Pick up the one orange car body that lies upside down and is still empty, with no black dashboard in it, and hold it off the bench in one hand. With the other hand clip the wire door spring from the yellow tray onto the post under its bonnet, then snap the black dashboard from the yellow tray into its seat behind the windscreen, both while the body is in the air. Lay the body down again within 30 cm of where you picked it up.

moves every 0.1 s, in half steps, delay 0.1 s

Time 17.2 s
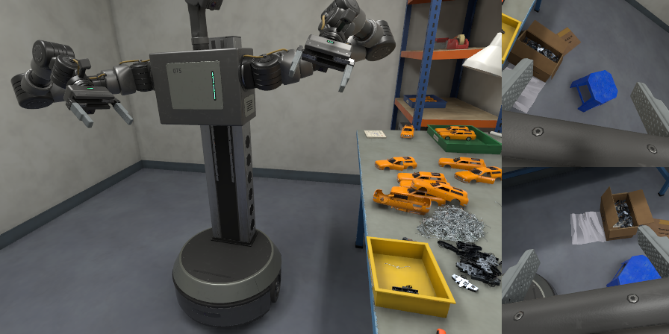C521 R405533444565560454454484413110e312514506 L537511427462556426408469524110e607490519

hold
L508510500501496499500
L524524499504488499496
L544544499508478497500
L561562499513470496493
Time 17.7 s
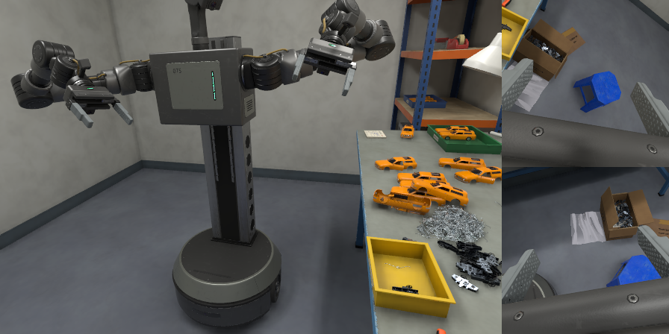C521 R405533444565560454454484413110e312514506 L540515427466558426407469518106e607489520

L571576498514464494500
L574578498514462494497
L574578498514462494500
L574576500516464496497
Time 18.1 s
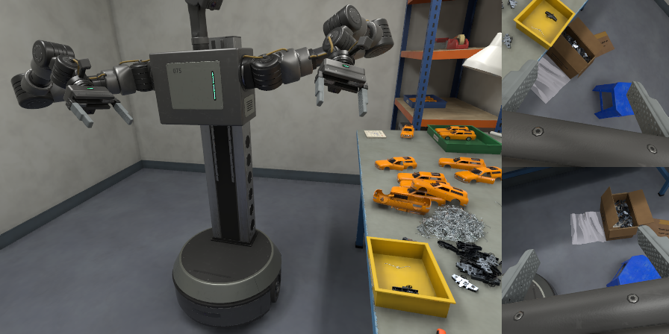C521 R405533444565560454454484413110e312514506 L555530426487566426404472492100e606488522

L574576500516464496500
L574576500516464493497
L572576502516462493500
L572576502514462494497
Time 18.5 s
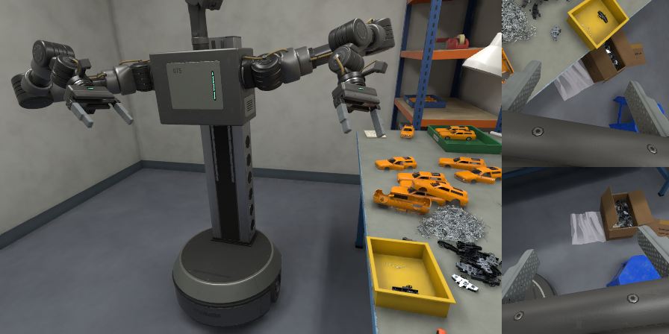C521 R405533444565560454454484413110e312514506 L568544426505573432408477468094e606487518

L572578502514462494500
L574576503516464493497
L574576503517462494500
L572576502516462496500
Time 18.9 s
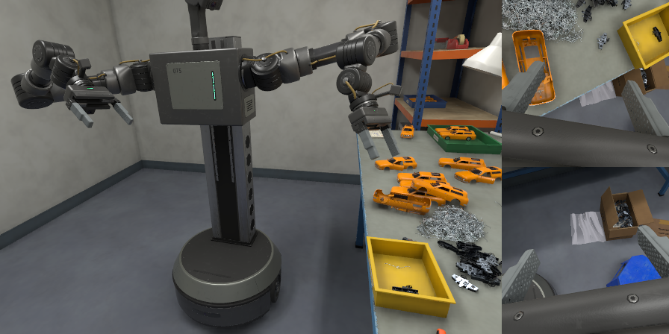C521 R405533444565560454454484413110e312514506 L585562427527580446421486440088e606489509

L571576503514462494500
L569576505516464493496
L561566505514468494500
L547550502510474496500
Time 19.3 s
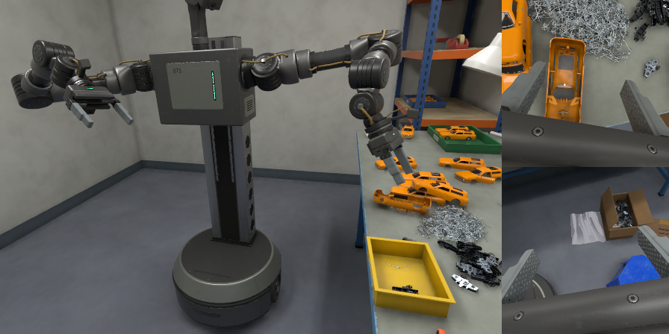C521 R405533444565560454454484413110e312514506 L598576427540583462437495422084e605496498

L528530503506484497500
hold
L501502501
hold
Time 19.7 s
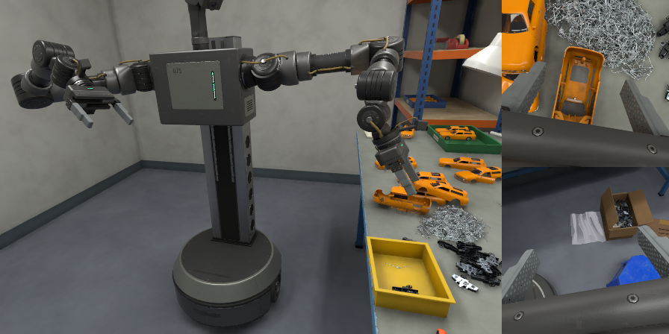C521 R405533444565560454454484413110e312514506 L605583428546584471447500415084e604501493

L500500500500500500490
L501518501
L503548506500500500489
L501568507
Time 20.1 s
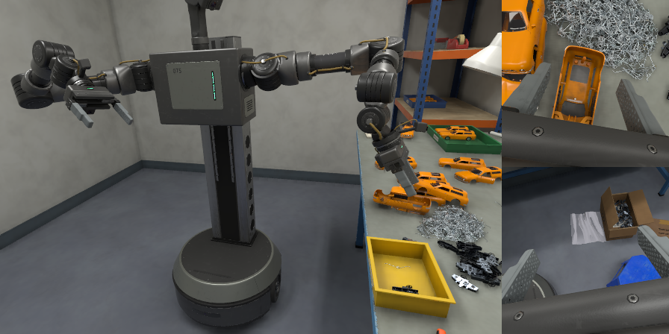C521 R405533444565560454454484413110e312514506 L605586428546584471447500415072e604501493

L500568503
L499548501
L500520500
hold
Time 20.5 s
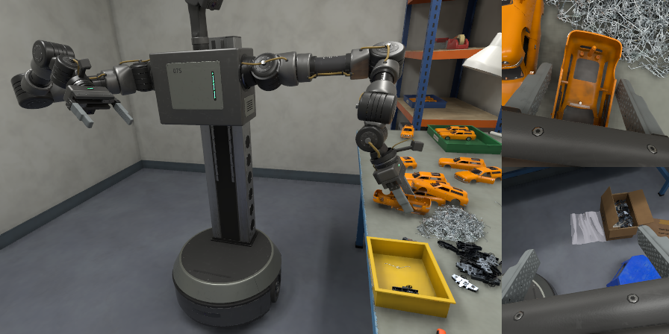C521 R405533444565560454454484413110e312514506 L605597429546584472447500415072e604506491

L499498501500500500460
L499498501500500500460
L500500500500500500460
L500500500500500500460
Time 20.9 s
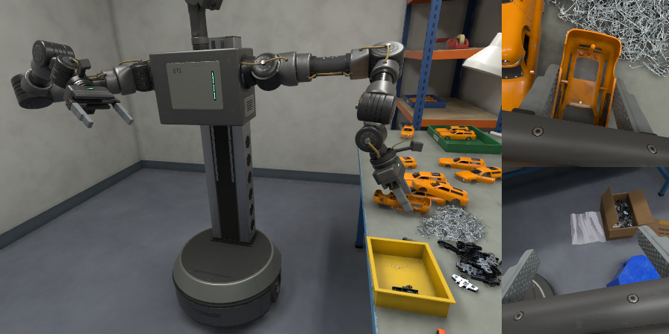C521 R405533444565560454454484413110e312514506 L605597429546584472447500415056e604506491

L500500500500500500490
L500500500500500500490
L500500500500500500490
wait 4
R510508499500500497500 L500478500
R518516496497502494497 L499452496
R530528493496502490500 L499432476
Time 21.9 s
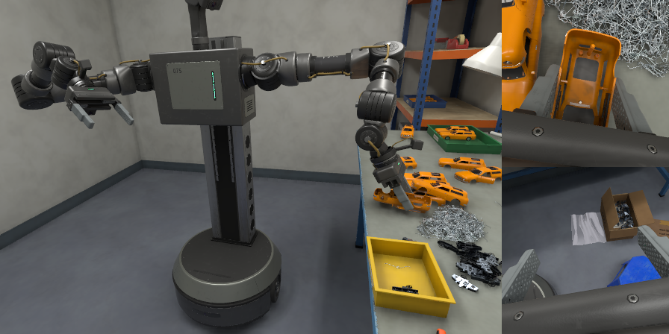C521 R406534444566559454453485413110e312515506 L605595429546584471447500415055e604505491

R537532492494502489495 L496430456
R534530492496502490500 L495452446
R524520493497502492500 L496482450
R518514496499502493500 L497498455
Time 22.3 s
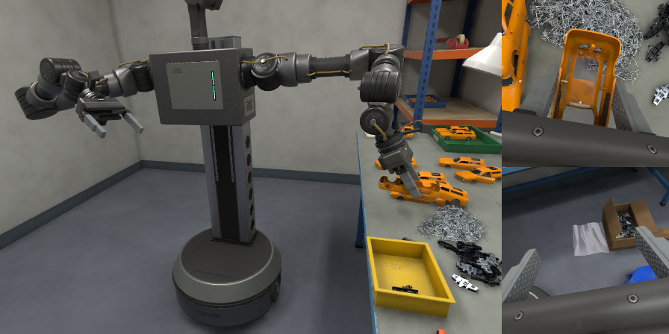C521 R413540442569553451451485414105e314524504 L604583420546584472447500415055e603506489

R517514497497502494500 L496500456
R517514497497500494500e503516497 L495500458e486524469
R514514497497500494497e506522500 L492500466e487508473
R511510497e503516500 L487496470e489496474
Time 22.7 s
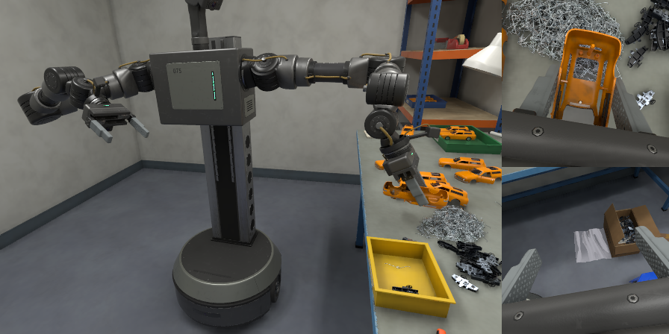C521 R416543441571550450450486415105e316528504 L604584412546584472447500415055e601513483

R508508500499502496500e506520500 L485496479e489494477
R508508500 L485496482e493496479
R510508499499500496500 L486496480e492498480
R510508496e501508501 L486498480e489494480
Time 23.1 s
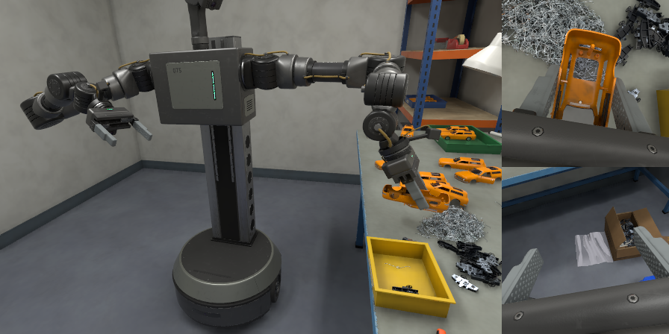C521 R418545441572548449449487415102e317532503 L601583408546584471447500415055e598513477

R510510499499500496500e503516500 L485500482500502500500e490494484
R510508499e506520497 L483496480
R511510497499502496500 L477496483501500501500
R517514494497502494500e506516500 L460498491501500501500e483480472
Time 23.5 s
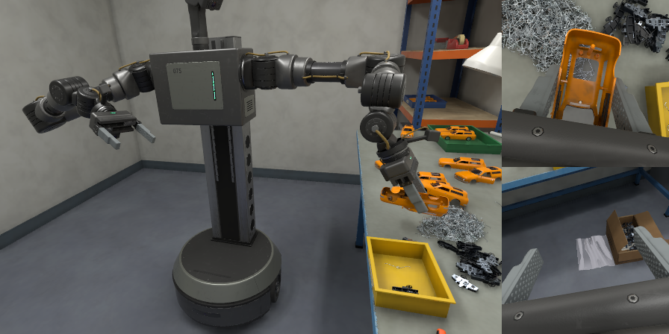C521 R421547440573545449448487415102e318535503 L597583403546584471446500416055e596512473

R523522494496502493500e513534501 L442500498500502503500e480466466
R524522496496502493496e520548500 L434494501500502503500e476460465
R530526496496502490500 L418496505503504503500e463460452
R537532492496502487494 L400496509503504503500e452452443
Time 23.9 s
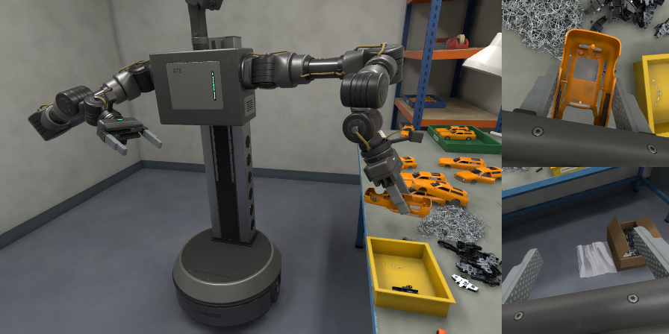C521 R426551439574540447447488416098e321542503 L585582402544585471446499416055e592506467

R542538489494504486500 L388498512503504503500e438448435
R542538489494504486500 L388500512504502504500e432456435
R544538490494504486500 L385502512504504504500e423464433
R544536490493504484496 L385504512504504504500e411462433
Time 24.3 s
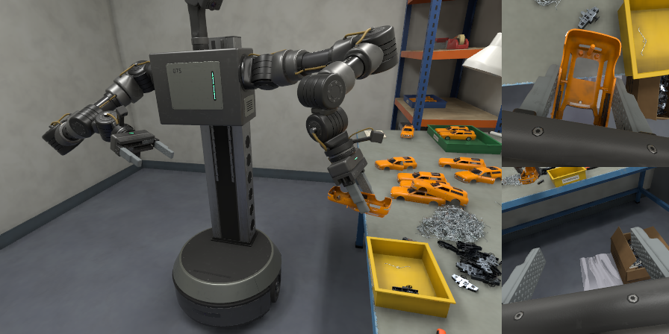C521 R433558437576532444444490418096e328556505 L566582404542586471444500417055e580497454

R542538492494504486500 L384508511504504504500e403458436
R541538490494502486500 L384508511504504504500e396460440
R541538490494502486500 L385510512503504503500e396476446
R544538490493504484495 L385510512503504503500e400486453
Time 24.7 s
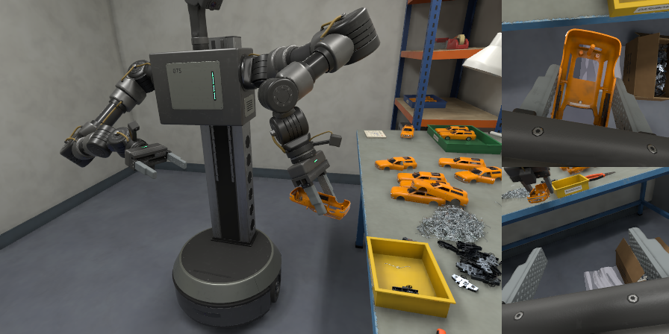C521 R443566435578521441441493419092e337569508 L539584407539588472441500419055e561488441

R545538492493504484500 L385512512503504506500e396492460
R542536492494504486500 L385510512503504506500e390480468
R542536492494504486500 L385508512503504503500e386490473
R541538490494504486496 L384508511503504503500e394500478
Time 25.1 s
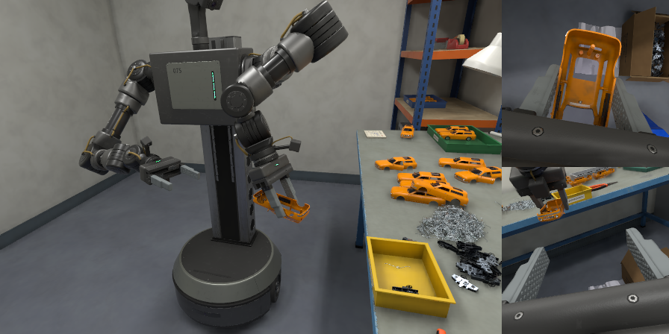C521 R452574433578510439439496421087e348581513 L516586409536589472439500421055e539485433

R542538492494502486500 L387510511503504503500e400506484
R542536492494502486500 L390510511501504504500e402508490
R535530493496504487500 L407508511501504504500e422510495
R525524494497504492497 L428506510e442508498
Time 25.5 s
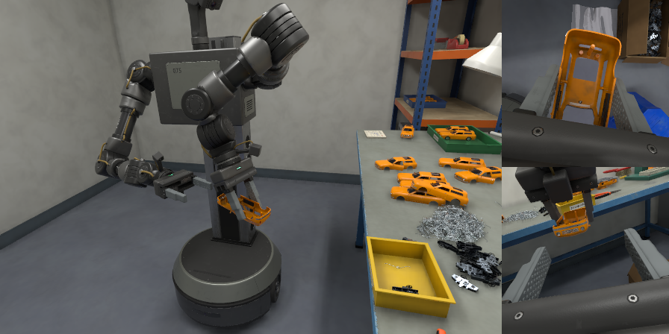C521 R461582431578500437437499422083e359588517 L493588411534590473437500422055e517486429

R524514490499502496500 L459502504501502501500e469504500
R526504483499500499497 L484500501e489502500
R534498475 Le500498500
R543498466500500500497
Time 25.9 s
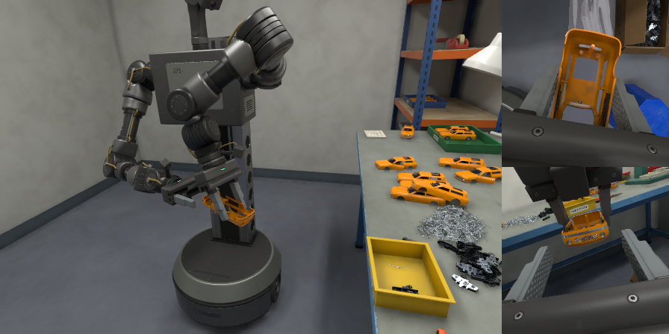C521 R466584428577496436436500423077e366591517 L485589412533591473436500423055e508487429

R548498461
R548496461
R541496468
R530498476
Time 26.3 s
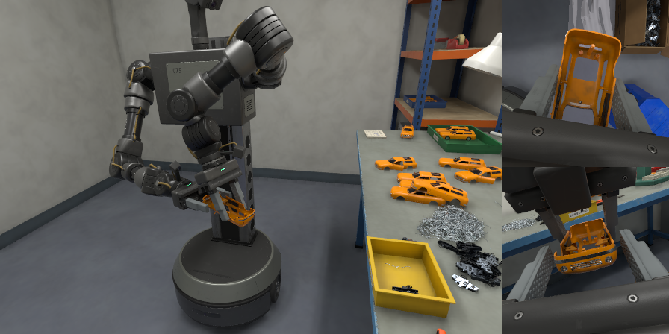C521 R476584420577496436436500423074e376589509 L485589412533591473436500423055e508487429

R517500486
R506500494500500500497
R500498500500500500497
R499500501500500500460
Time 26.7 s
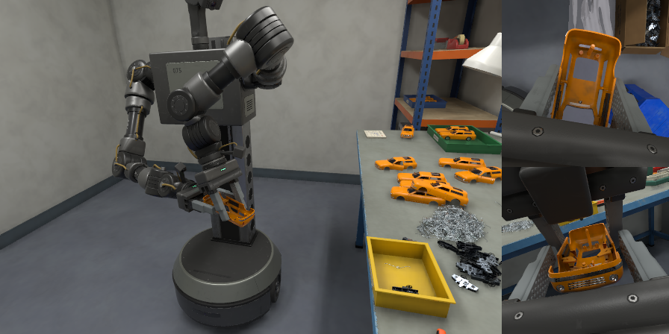C521 R479584417577496436436500423071e381587506 L485589412533591473436500423055e508487429

R500500500500500500460
R500500500500500500460
R500500500500500500490
R500500500500500500490
R500500500500500500490
hold
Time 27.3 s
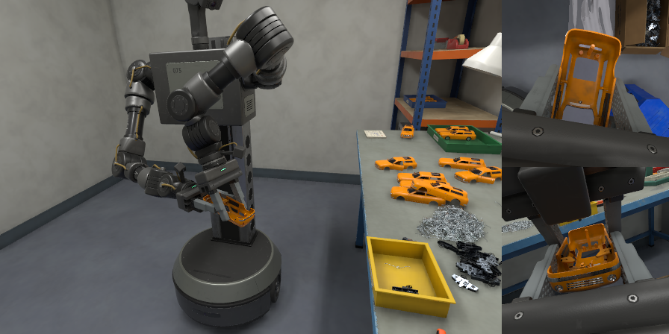C521 R479584417577496436436500423055e380587506 L485589412533591473436500423055e508487429

hold
hold
hold
L500498500500500500521
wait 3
L500492500
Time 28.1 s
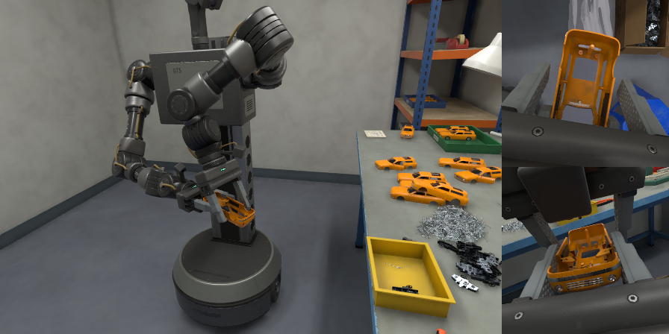C521 R479584417577496436436500423055e381587506 L485589412533591473436500423076e508487429

L500472500e496468510
L510454496499496501492e506444517
L538448485500488503500e535448516
R500498503500498500500 L565456472500480503486
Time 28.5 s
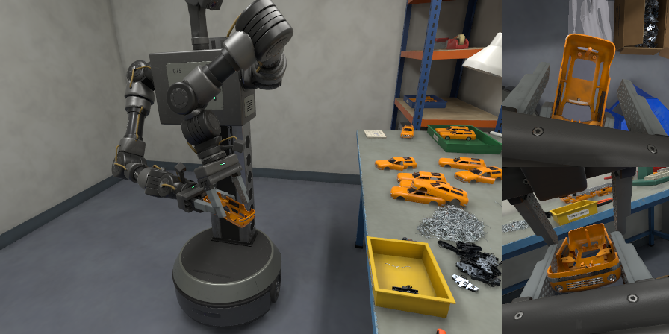C521 R479584417577496436436500423055e380588506 L486585412533590473436500423076e508481431

R501500501501496501500 L588476461501474504500
R499498501500490500500 L596492458501472504494
R497494503500486500500 L599496455500470503500
R494494506500482500500 L598500457500468503495e571508509
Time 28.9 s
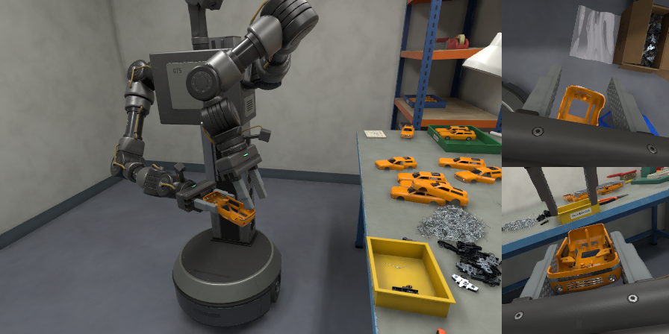C521 R479584418579497439439500421055e379586505 L502578405534592479451499413052e524477432

R496496507500480500500 L596502458500470503500e564510510
R494496506500480500500 L596504458499470504497e558514510
R497494506500480500500 L596508458499470504500e551518509
R496494507500480500500 L598510457499470504500
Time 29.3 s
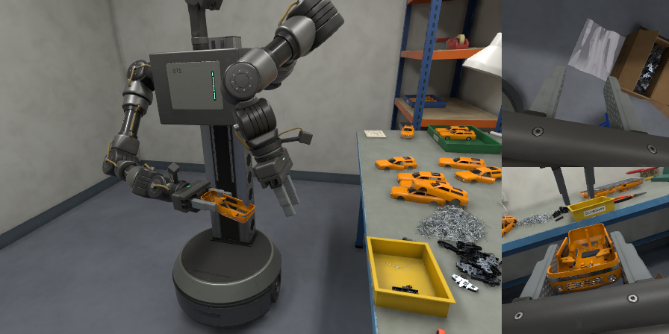C521 R478583419587497450450500413055e375582500 L522578396535593487471498404044e538480434

R496494507499480499500 L595510457500472503500
R494496506500482500500 L595510457500472503500e534538500
R496496507500482500500 L594510458499470504500
R496494507500480500500 L596510458499470504500
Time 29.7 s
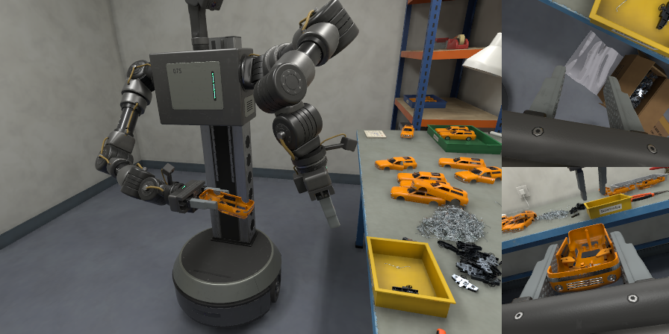C521 R477582420593496463463500407055e373578496 L542580386535594495492498400044e546486435

R496496507500480500500 L595510457499470504500e501548490
R494494506500480500500 L591512458500472503500
R493494507500480500500 L586520462500472503500
R494494506500482500500 L569524468499478501500
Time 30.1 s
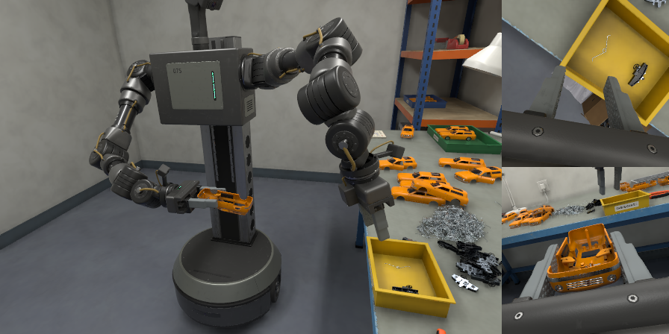C521 R476581421597497476476500403055e372572490 L562583378532595502514498401044e547496433

R496496504500486500500 L537526480
R497496503500490500500 L509524492
R499496504 L499514499
hold
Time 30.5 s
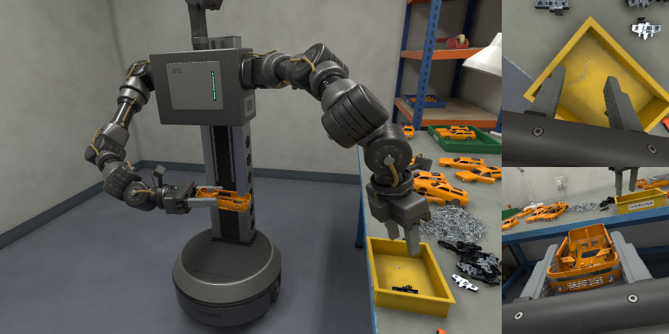C521 R475580422599497486486500401055e372567486 L572587373530595505524498403044e539507429

hold
hold
L500506500500500500490
L503514500500500500474
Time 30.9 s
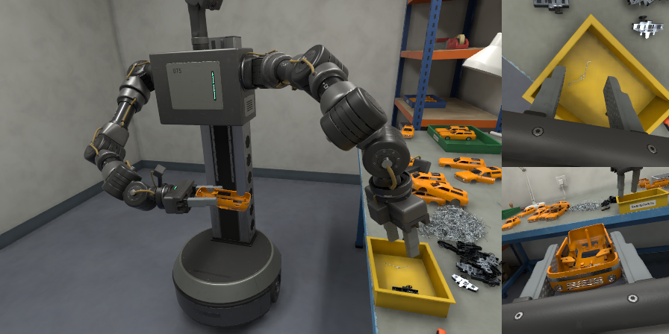C521 R475580422599497487487500401055e372567486 L572589373531595505523497403044e539508429

L503528500
L503536500500500500480
L501540499
L500538500
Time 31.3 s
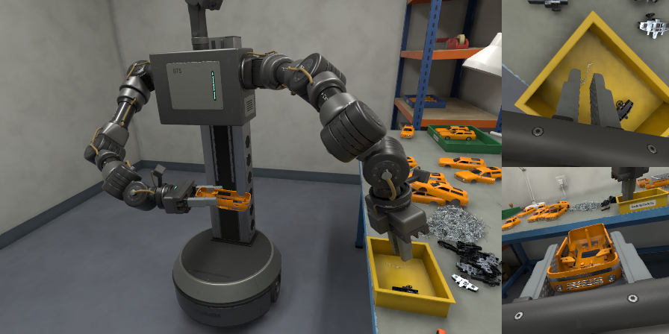C521 R475580422599497487487500401055e372567486 L572595373531595505523498403013e538512429

L500522500
L500508500
R499500501499500499500
hold
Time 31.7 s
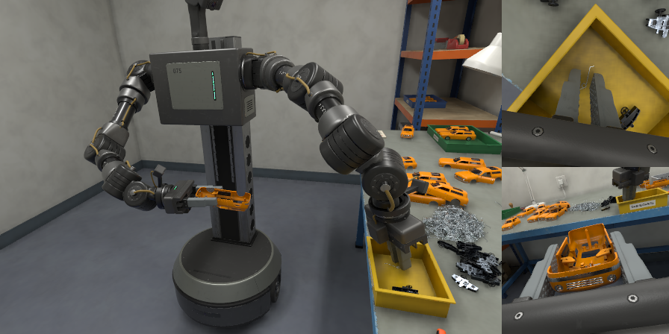C521 R475580422599497487487500401055e372567486 L572599373531595505523498403013e537517429

R500500500
hold
L500504500
L500508500
L500508500
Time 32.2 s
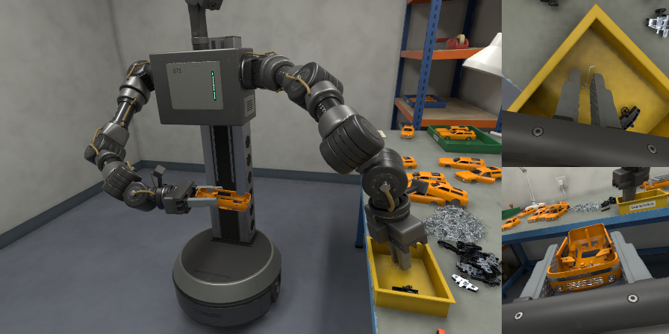C521 R475580422599496487487500401055e372567486 L572599373530595505523497403013e537517429

hold
hold
L500502500500500500487
hold
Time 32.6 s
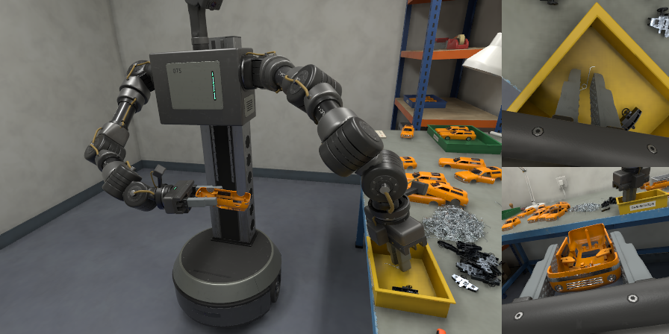C521 R475580423599496487487500401055e372567486 L572600373531595505523497403013e536518429

hold
hold
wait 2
L501480501
L501458501
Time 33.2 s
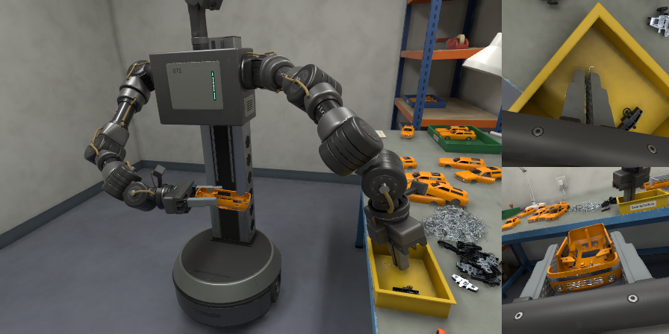C521 R475580423599496487487500401055e372567486 L572600373531595505523497403004e536518429

L500444500
L496446504
L483460511500506500500
L463474520501514501500
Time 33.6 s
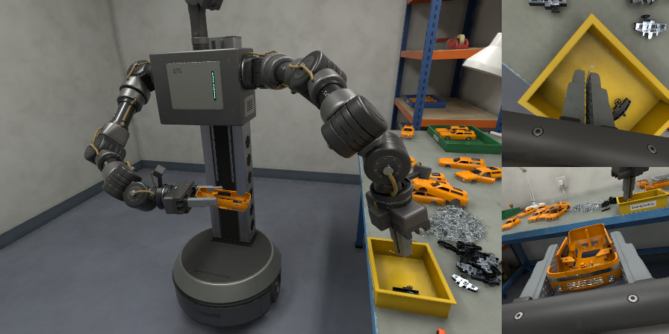C521 R475580422599496487487500401055e372567486 L572590373531595505523497403004e539509429

L436476529500524503500
L416472538499532504500
L404470545496536504500e552444530
L402474546499536504500e531456523
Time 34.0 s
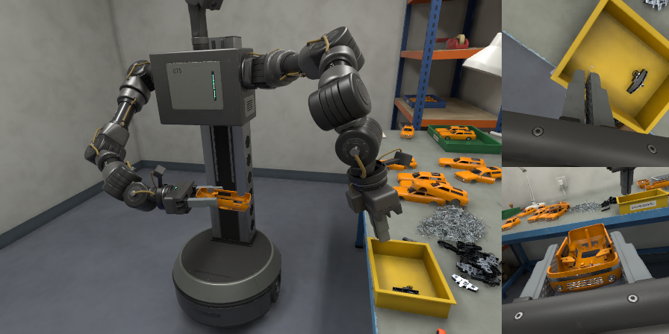C521 R475580422599496487487500401055e372567486 L561585379530595499508497400004e551497435

L402482546500536506500e517470514
L402486546500536506500e506474509
L404488548499536504500e499480504
L401486548499536504500e487482499
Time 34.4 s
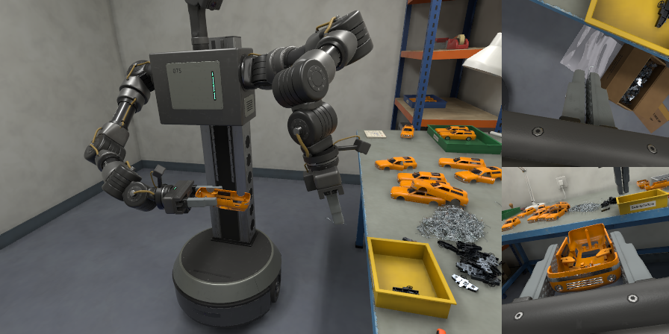C521 R475580422599496487487500401055e372567486 L543581387527596491485495401004e556489438

L402486546501536504500
L399486546501536504500
L401488548500536503500
L401488548499536504500
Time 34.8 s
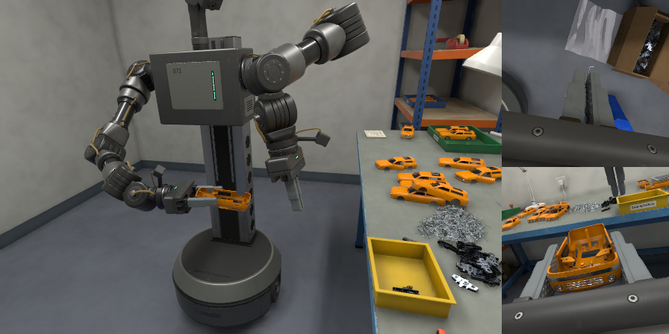C521 R475580422599496487487500401055e372567486 L520577397520596483457493410004e553485438

L402486546499536504500e458480488
L402486546500536506500e452478488
L401486548500536503500e445480487
L401486548500536503500e441482488
